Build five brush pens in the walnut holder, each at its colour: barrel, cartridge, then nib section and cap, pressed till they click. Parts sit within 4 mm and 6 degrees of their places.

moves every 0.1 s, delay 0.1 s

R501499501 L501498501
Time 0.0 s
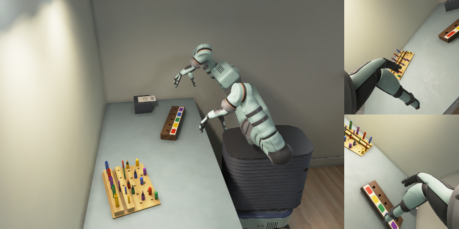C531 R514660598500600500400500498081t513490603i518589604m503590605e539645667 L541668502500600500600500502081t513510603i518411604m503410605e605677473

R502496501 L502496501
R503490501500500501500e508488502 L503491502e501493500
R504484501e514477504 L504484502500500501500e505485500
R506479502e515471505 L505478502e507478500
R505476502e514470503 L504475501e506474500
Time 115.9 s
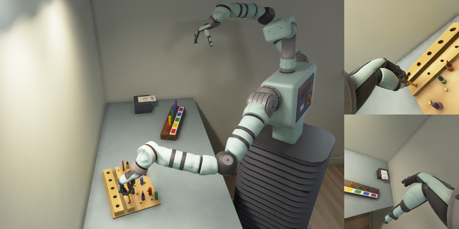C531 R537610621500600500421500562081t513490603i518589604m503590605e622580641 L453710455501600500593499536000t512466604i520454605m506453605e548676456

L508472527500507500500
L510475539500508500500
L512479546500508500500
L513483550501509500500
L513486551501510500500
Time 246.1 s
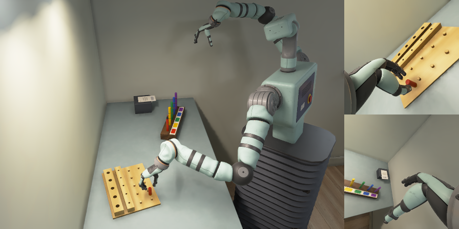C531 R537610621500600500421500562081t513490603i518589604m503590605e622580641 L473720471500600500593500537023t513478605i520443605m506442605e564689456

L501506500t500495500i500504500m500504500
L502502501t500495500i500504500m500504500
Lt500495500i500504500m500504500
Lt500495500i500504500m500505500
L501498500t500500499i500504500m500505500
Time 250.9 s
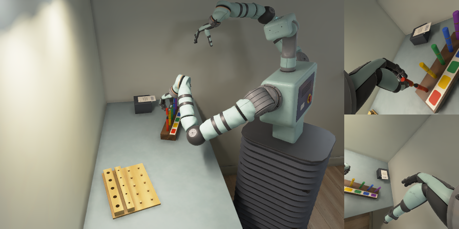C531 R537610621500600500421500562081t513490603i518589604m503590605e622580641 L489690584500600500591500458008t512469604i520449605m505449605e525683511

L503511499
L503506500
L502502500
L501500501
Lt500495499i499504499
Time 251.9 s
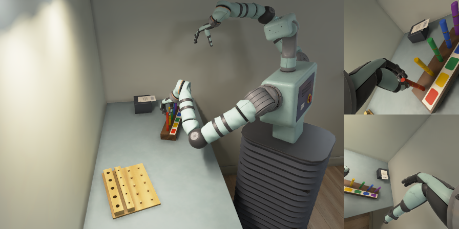C531 R537610621500600500421500562081t513490603i518589604m503590605e622580641 L489696584500600500591500458008t512470605i519450605m505449605e527685509

Lt500501500
L501497500t500501500i500498500m500498500
L501497500t500502500i500498500m500498500
L502496500t500503500i500497500m500497500
L502490500t500508500i500493500m500493500
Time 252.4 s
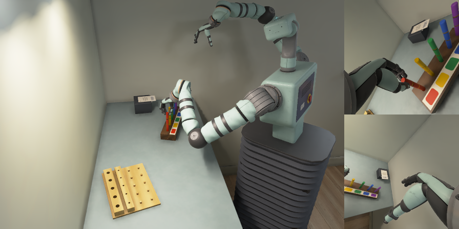C531 R537610621500600500421500562081t513490603i518589604m503590605e622580641 L489695584500600500591500458012t512472605i520448605m505447605e527685509

L501485500m500495500
L501489500t501505499
hold
Lt501501500
hold
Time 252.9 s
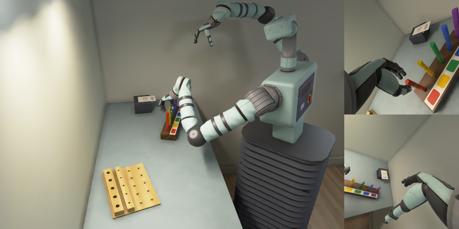C531 R537610621500600500421500562081t513490603i518589604m503590605e622580641 L489692584500600500591500458026t513480604i520441605m505441605e526683510

hold
Lt513495500i501491501m501496502
Lt534479493i502470497m501481503
Lt542462480i502453488m500453497
Lt529450467i502452478m498443485
Lt501449462i500471483m498454479
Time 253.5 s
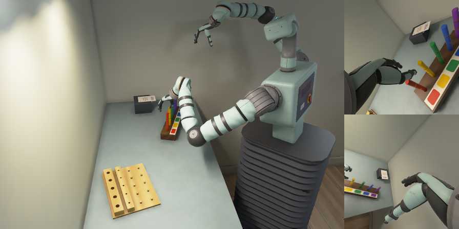C531 R537610621500600500421500562081t513490603i518589604m503590605e622580641 L489692584500600500591500458037t553455594i522403600m506408607e526683510

Lt490467474i500487490m498479487
Lt492486488i500495495m499491492
Lt493496499m500495495
L502499500500500501500i500497497
L501504501501499503500
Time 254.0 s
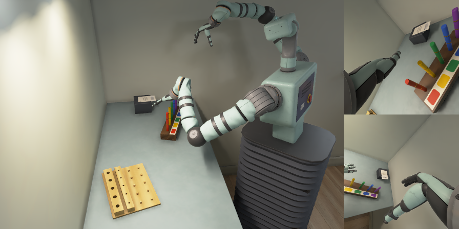C531 R537610621500600500421500562081t513490603i518589604m503590605e622580641 L489692584500600500591500458025t549414563i522382585m504372587e526683510

L500511501503497506500
L499521502506494511500t499499499i500498497
L499528503507492514500
L500527503506493513500i500500499
L500522502505495511500
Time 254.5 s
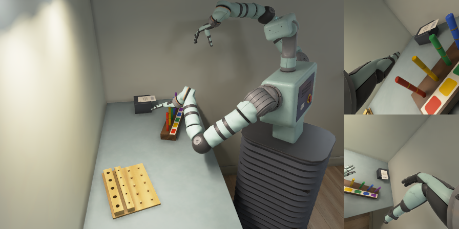C531 R537610621500600500421500562081t513490603i518589604m503590605e622580641 L488702585483598508593519468026t547413563i522379581m504371586e531690506

L501515502504496508500
L501510501503497506500
L501508500
L501508499
L501507499
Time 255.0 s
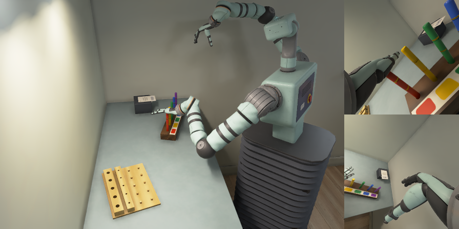C531 R537610621500600500421500562081t513490603i518589604m503590605e622580641 L487710586471595513592531474025t547413562i522380581m504371586e536695503

L501508499
L500510499
L500513499
hold
L499513500
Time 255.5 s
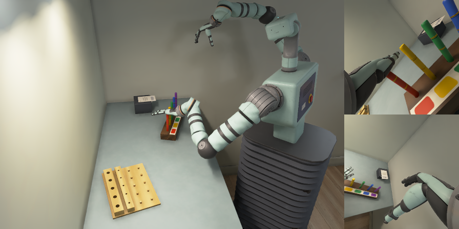C531 R538610621500600500421500562081t513490603i518589604m503590605e622580641 L488711586471595513591532474025t547413562i522380581m504371586e536695503

hold
L499513499
hold
hold
L500506499
L500498500
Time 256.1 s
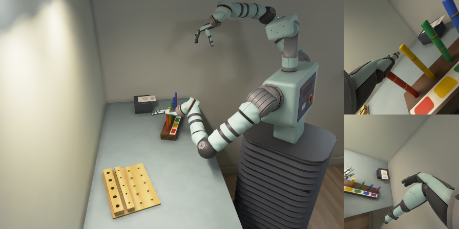C531 R538610621500600500421500562081t513490603i518589604m503590605e622580641 L487711586471595513591531474025t547413562i522380581m504371586e536695503

L500491502
L502484504
L505483515e495497517
L507487526e494497527
L507494530e497498530
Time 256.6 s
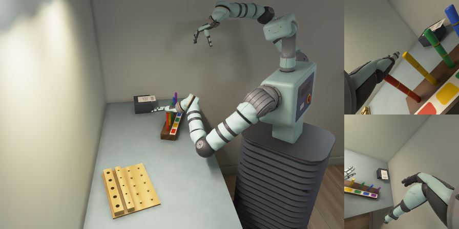C531 R537610621500600500421500562081t513490603i518589604m503590605e622580641 L488707589472595513592531474025t547413562i522380581m504371586e535695507

L505500529e499499527
L503507519e501500517
L503511509e502501506
L502509502
L501508499
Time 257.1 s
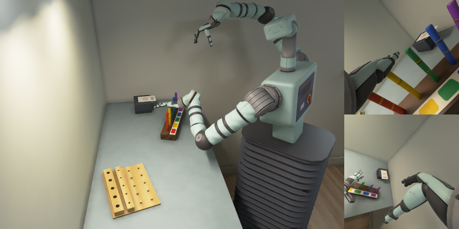C531 R537610621500600500421500562081t513490603i518589604m503590605e622580641 L490709601472595512592531474025t547413562i522380581m504371586e535695518

L500508499
L501508499
L500510499
L499513499
L499513499
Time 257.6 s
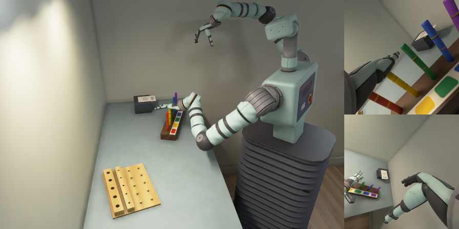C531 R538610621500600500421500562081t513490603i518589604m503590605e622580641 L490711601471595513591531474025t547413562i522380581m504371586e536695517

hold
hold
hold
L499513499
hold
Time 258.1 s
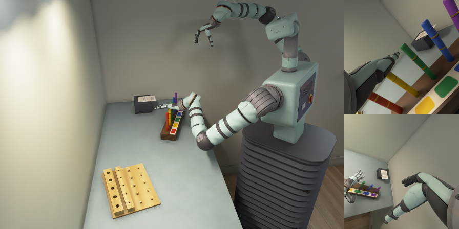C531 R538610621500600500421500562081t513490603i518589604m503590605e622580641 L490711601471595512591531474025t547413562i522380581m504371586e536695518

hold
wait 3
L500506500
L500499500
L500491501
L502484504e497496506
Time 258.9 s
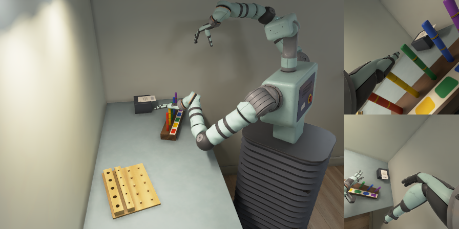C531 R537611622500600500421500562081t513490603i518589604m503590605e622580641 L490711601472595512592530474025t547413562i522380581m504371586e536695518

L505483515e496494517
L508488526e499494527
L507494531e501493530
L506500530e501493527
L504507520
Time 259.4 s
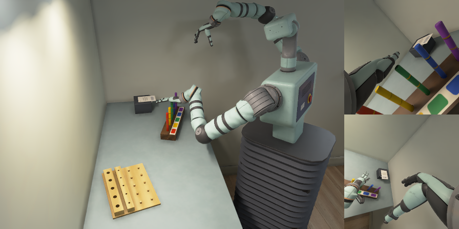C531 R538610621500600500421500562081t513490603i518589604m503590605e622579641 L492706613472595512592531474025t547413562i522380581m504371586e536693528

L502511509
L501510502
L502508500
L501508499
L500509499
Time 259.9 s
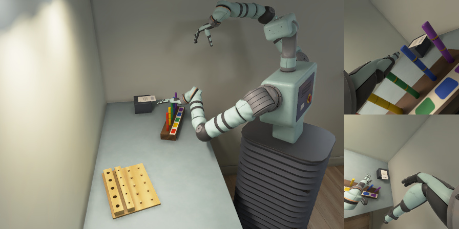C531 R538610621500600500421500562081t513490603i518589604m503590605e622580641 L493711617471595512592531474025t547413562i522380581m504371586e537693533

L500511499
L499513500
L499514500
hold
hold
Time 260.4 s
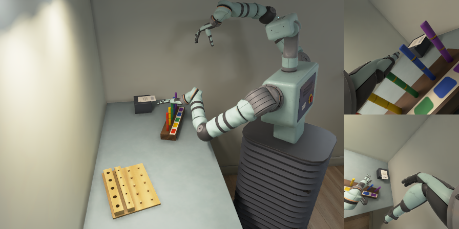C531 R538610621500600500421500562081t513490603i518589604m503590605e622580641 L493711617471595513591531474025t547413562i522380581m504371586e537693533

hold
hold
hold
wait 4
L499506499
L500499499
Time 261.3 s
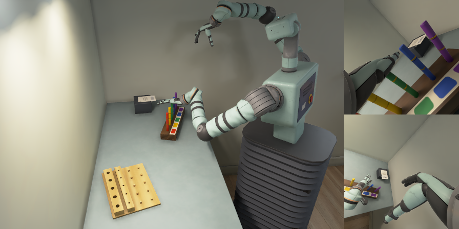C531 R538610621500600500421500562081t513490603i518589604m503590605e622580641 L493711617471595512591531474025t547413562i522380581m504371586e537693533

L500491501
L502484503e497495505
L505483514e498491515
L507488525e501488526
L507494530e503487529
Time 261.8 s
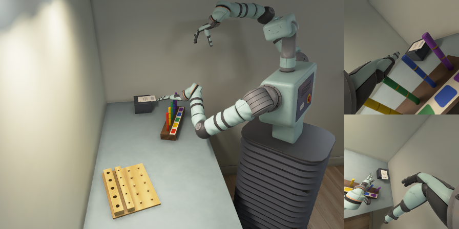C531 R537610621500600500421500562081t513490603i518589604m503590605e622580641 L494706622472595512592531474025t547413562i522380581m504371586e536691536

L506501529e504489526
L504507519e503493516
L502510508
L501510502
L501508499
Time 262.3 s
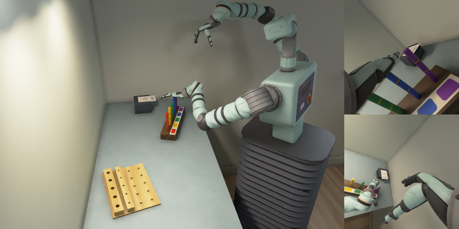C531 R537610622500600500421500562081t513490603i518589604m503590605e622580641 L496709632472595512592531474025t547413562i522380581m504371586e539687547

L501508499
L500509500
L500511500
L499514499
hold
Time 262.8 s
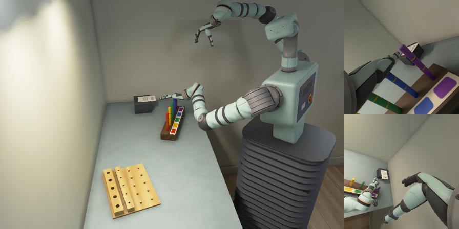C531 R538610621499600500421499562081t513490603i518589604m503590605e622580641 L496711632471595513591531474025t547413562i522380581m504371586e539687547

L498514499
hold
hold
L499506499
L500498499
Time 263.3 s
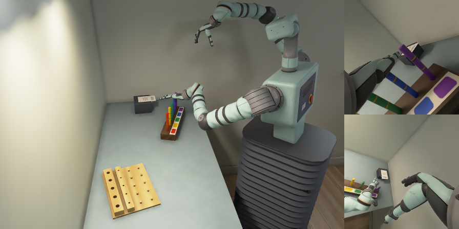C531 R538610621500600500421500562081t513490603i518589604m503590605e622580641 L496711632471595512591531474025t547413562i522380581m504371586e539687547

L500491500
L502484503
L505483513
L507487525e503482525
L507494530e505479529
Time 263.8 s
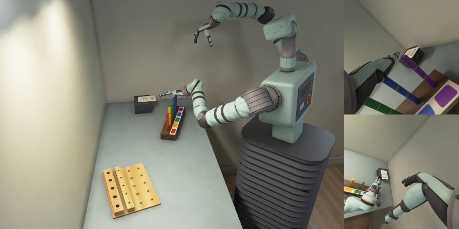C531 R537610621500600500421500562081t513490603i518589604m503590605e622580641 L496707635472595512592530474025t547413562i522380581m504371586e540686550

L506501528e508481527
L504507519e507487518
L502511509
L501510502
L501508499
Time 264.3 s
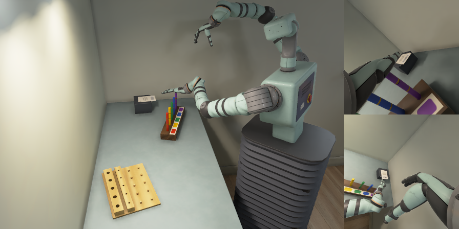C531 R538610622500600500421500562081t513490603i518589604m503590605e622579641 L499709648471595512592531474025t547413562i522380581m504371586e543678561

L501508498
L500509499
L499512499
L499514499
L499515499
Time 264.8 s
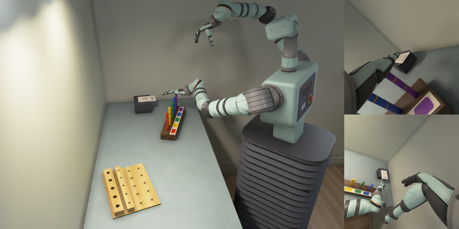C531 R538610621499600500421499562081t513490603i518589604m503590605e622579641 L499711648471595513591532474025t547413562i522380581m504371586e544678562

hold
hold
hold
hold
L499506498
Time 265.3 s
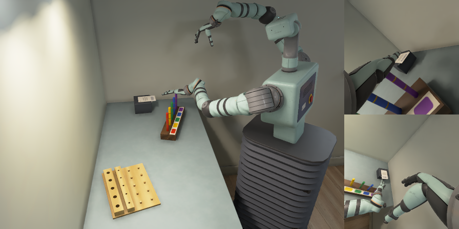C531 R538610621500600500421500562081t513490603i518589604m503590605e622580641 L499711648471595512591531474025t547413562i522380581m504371586e544678563

L500498498
L499489499
L501479498
L507469495
L514464492e497499497
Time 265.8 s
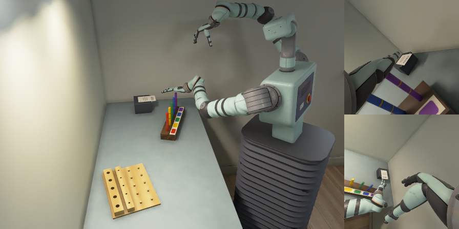C531 R537611622500600500421500562081t513490603i518589604m503590605e622580641 L499706648472595512592530474025t547413562i522380581m504371586e543678562

L524465488e501505496
L532468484e508513496
L538474481e515519497
L542480479e522522498
L545484477e526522499
